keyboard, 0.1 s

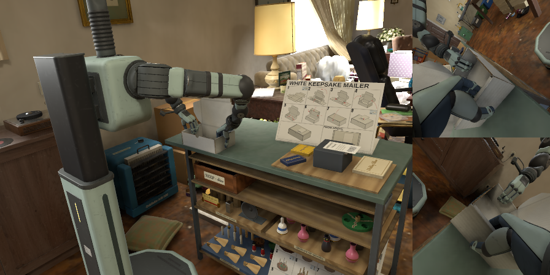R 35 540 1337, 0 100 0, -73 0 68, 8, tips 12 28 105, 18 48 105, 3 48 105, -11 48 102. L -126 515 1480, 8 99 11, -76 -1 66, 22, tips 13 -22 105, 18 -56 105, 4 -56 105, -10 -57 102. Base. Camera 1283, -3 35 94, 100 9 0

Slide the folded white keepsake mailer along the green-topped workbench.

R> x1 L> x9 thumb 0 -2 0 index 0 2 0 middle 0 2 0 ring 0 2 0
